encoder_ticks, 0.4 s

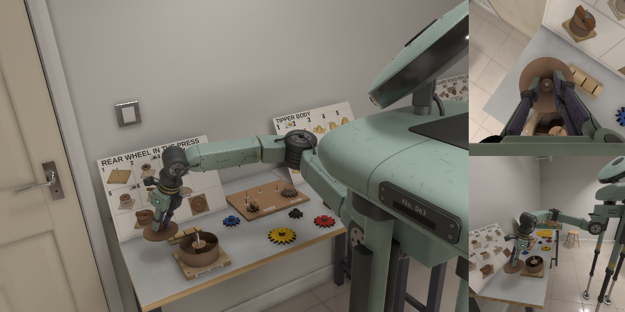R joints 8 104 -88 90 -93 75 48, 736 399 122, 33 25 -91, 60 -80 0, 23. Torso joints 619. Base. Camera -300 536 743, 86 -34 -38, -40 -91 -8
2140,3234,1045,3076,985,2900,2592,23,619,0,0,2048

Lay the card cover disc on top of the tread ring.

2280,3270,1105,3279,1018,2922,2671,18,619,0,0,2048
